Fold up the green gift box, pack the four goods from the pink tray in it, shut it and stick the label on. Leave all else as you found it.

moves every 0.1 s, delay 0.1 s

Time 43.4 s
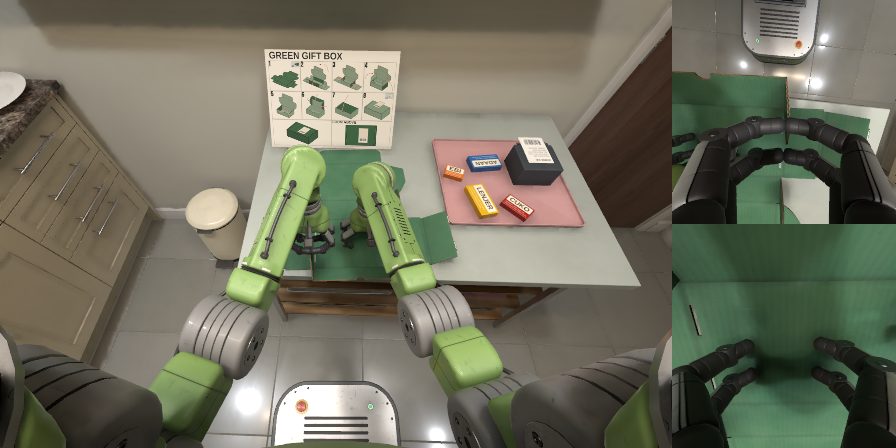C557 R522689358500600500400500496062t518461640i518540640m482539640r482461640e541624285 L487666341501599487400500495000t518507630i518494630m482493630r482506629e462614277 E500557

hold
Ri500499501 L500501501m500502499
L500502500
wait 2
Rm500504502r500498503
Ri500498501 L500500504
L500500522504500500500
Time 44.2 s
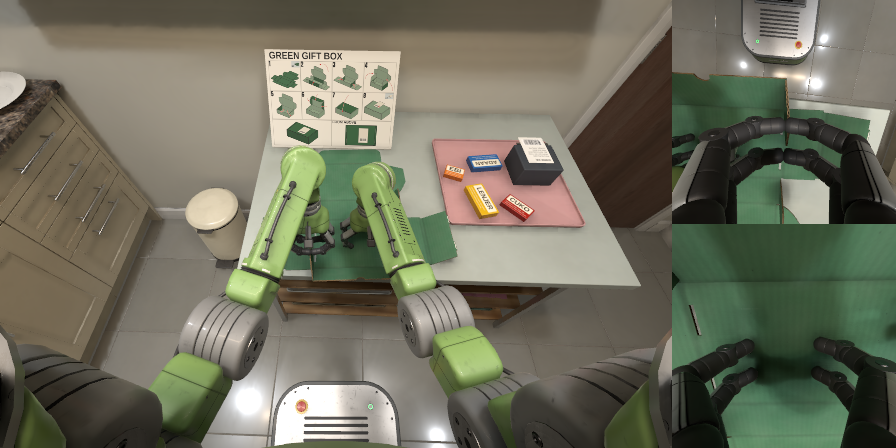C557 R522689358500600500400500496062t518461640i518540640m482539640r482461640e541624285 L487667340501599487400500495000t518507630i518494630m482493630r482506629e462614277 E500557

L500500543509501501500r500497499
L499500555512501501500
Rt500501500 L499499558513501501500m500503499
L499499557513501500500
Rr500497502 L498499557513501500500
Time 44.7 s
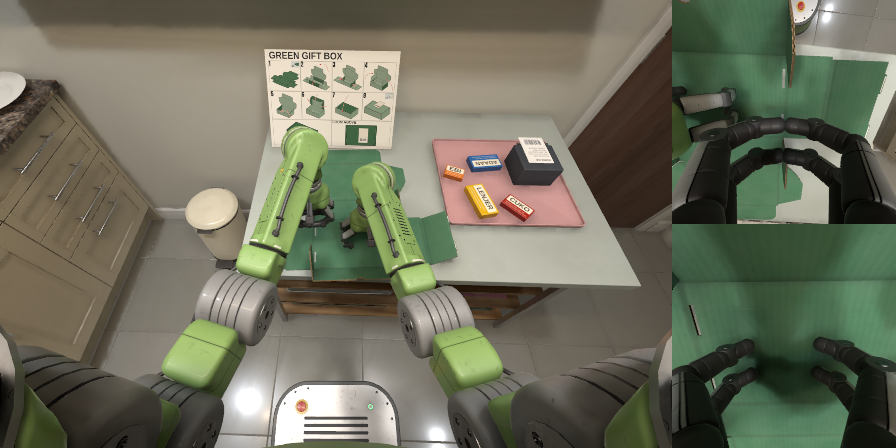C557 R522689358500600500400500496062t518461640i518539640m482539640r482461640e541624284 L486666366500600505400500496000t518507630i518494630m482493630r482506630e465614291 E500557

Rt500502500r500497502 L498501557513500501500
Rm500505502r500497502 L498503557513500501500m500502499
Rr500497503 L497507556511500500500
L495511554509500500500r500498499
L496519541507500500500
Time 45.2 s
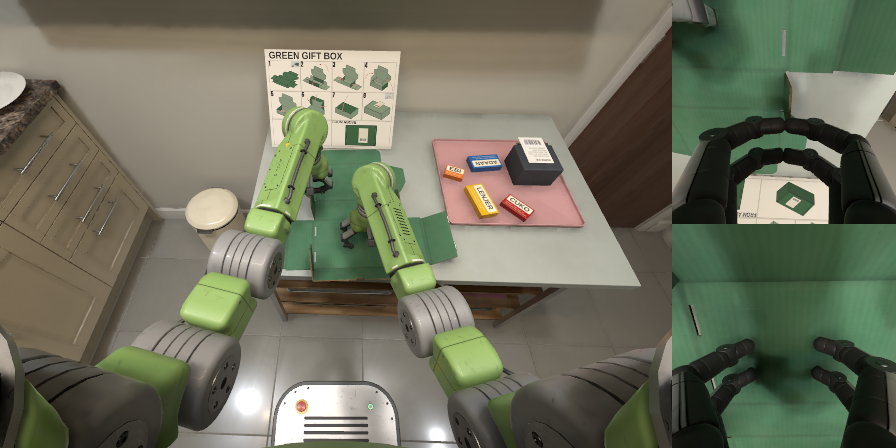C557 R522689358500600500400500496062t518462640i518539640m482539640r482461640e541624284 L485668395499598522400500496000t518507630i518494630m482493630r482506630e467608307 E500557

L498526526
L500532513503501500500
L502533505
L502525501
L501511500
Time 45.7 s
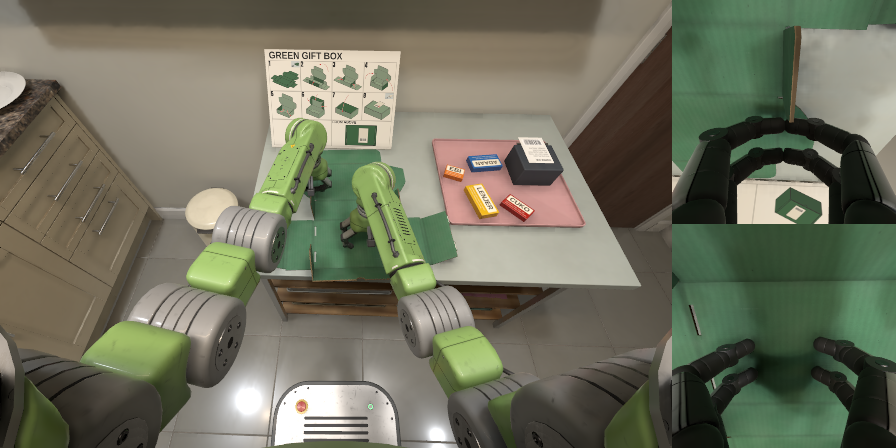C557 R522689358500600500400500496061t518462640i518539640m482539640r482461640e541624284 L485682402499597526400500497000t518507630i518494630m482493630r482506630e468607313 E500557

Re500511500 L501502497e499502498
L501501492
L501496490
Rr500496503 L500492489
Ri500497502m500506503 L501490487t500492495i500511493m500511493r500489493
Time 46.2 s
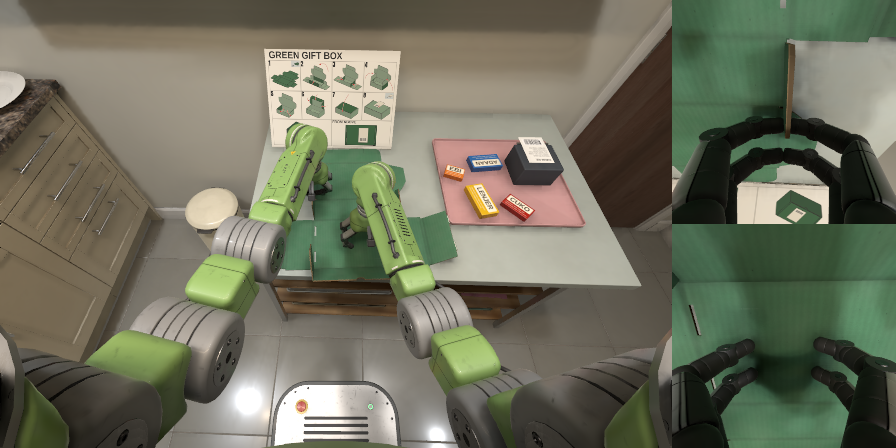C557 R522689358500600500400500496061t518462640i518539640m482539640r482461640e541626284 L485680398500596527400500497000t518507630i518494630m482493630r482506630e467610307 E500557

L501489484t500486489i500521483m500521484r500479484
L501490480t500482486i500526477m500526478r500474478
L501491477i500525479
L501494475m500525479r500475479
Ri500498501 L501497474
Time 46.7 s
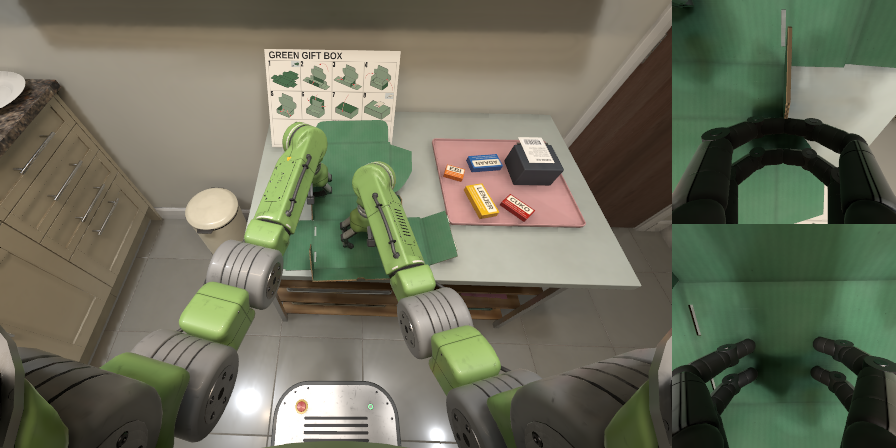C557 R522689358499600500400499496060t518462640i518539640m482538640r482461640e541626284 L485672389500596527400501497000t518504629i518495629m482495629r482505629e466615298 E500557

Rt501501500m500507502 L501500473m500526480r500474480
L501503473
Rt501500500 L501506475m500526479r500474479
L501510477
Rt500499501 L501512481
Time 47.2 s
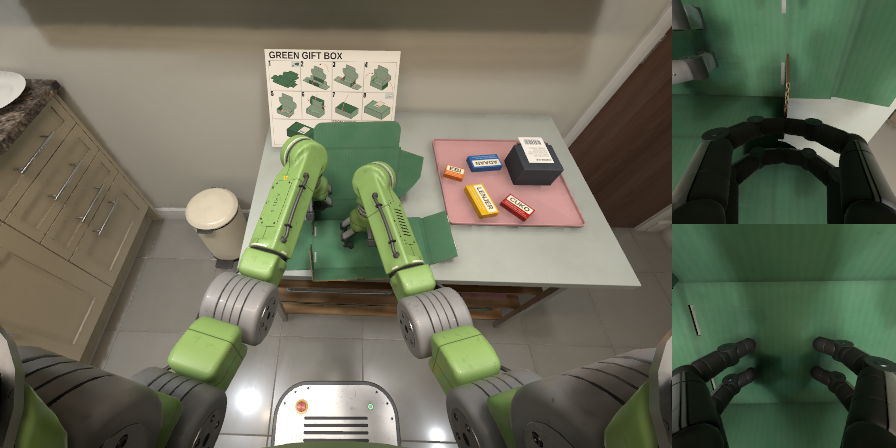C557 R522689359499600500400499496060t519463639i518539640m482538640r482461640e541626285 L486672376500596527400500497000t518504629i518495629m482494630r482504629e464620286 E500557

L500514485
Rt499499501m500508502 L500515487
L500515489
L500513494
Rt499498500 L500511498
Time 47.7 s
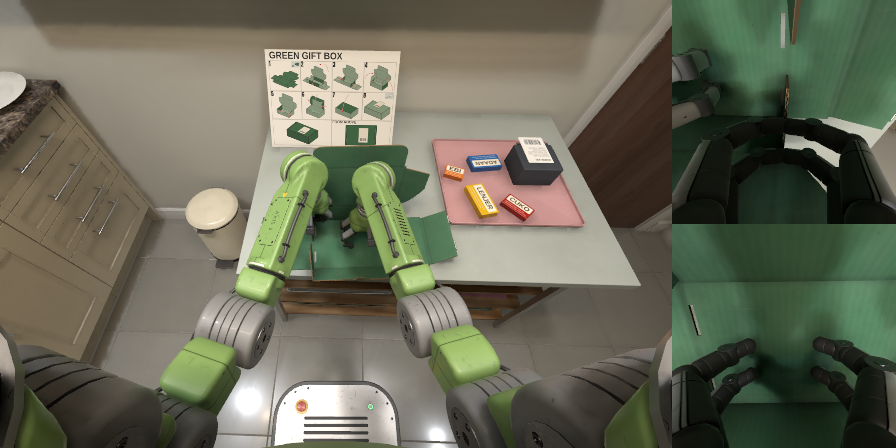C557 R522689359500600500400500496060t519463640i518539640m482538640r482461640e541626285 L486674370500596527400501497000t518504629i518495629m482494630r482504629e463622281 E500557

hold
hold
Rt500499500
Rm500509501
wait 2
R502512495t501499500
R502504496497499500500
R501495497498500500500i500499500r500496503
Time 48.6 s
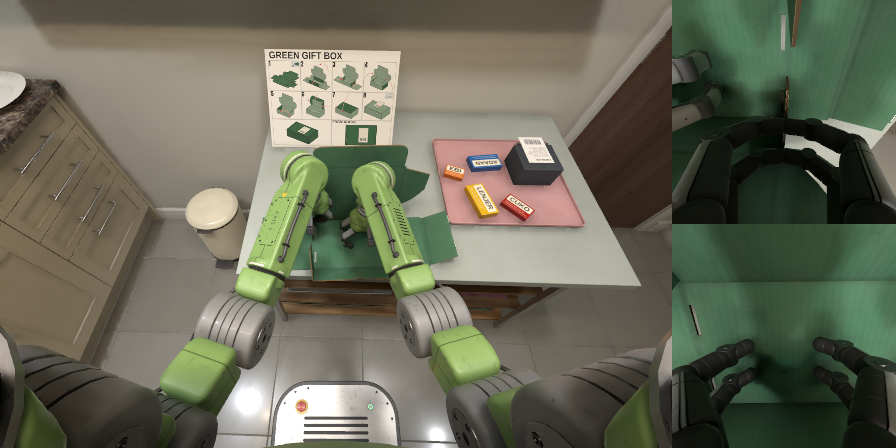C557 R522688358500600499400500495061t519461640i518538641m482544641r482461641e541626284 L486674369500597526400500497000t518505628i518495628m482494630r482504629e463622280 E500557

R500487498500500500500m500503501
R499480501i500501499m500496499r500499500
R499479502501500500500m500493499r500503498
R500485502
Ri500501500m500496500r500502498
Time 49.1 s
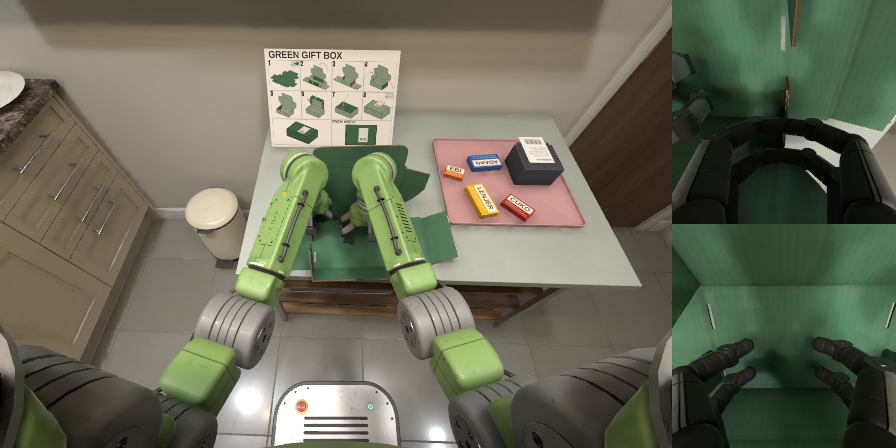C557 R522680358500600500400500495061t519461640i518538640m482541640r482460641e541624283 L486674369500597526400500497000t518505628i518495628m482494630r482504629e463622280 E500557

R500499500m500498500r500501499
hold
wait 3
R500501501
hold
hold
